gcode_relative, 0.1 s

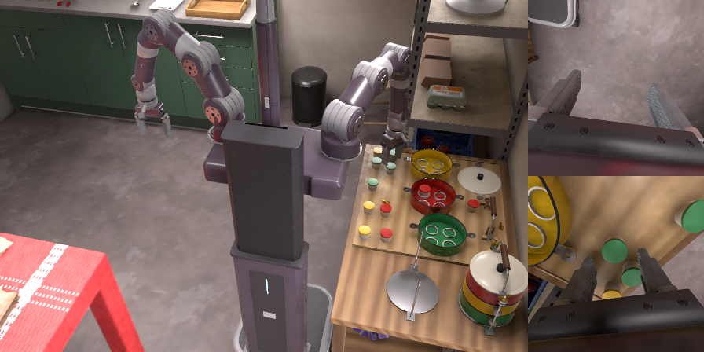R 425 -346 84, 0 0 -100, -75 67 0, 60. L 173 529 266, 0 0 -100, 0 100 0, 94. Base. Camera -1183 -337 1396, 71 23 -67, 27 -96 -5

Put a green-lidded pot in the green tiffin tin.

T1 G91 G1 X0.0 Y-0.3 Z-0.1
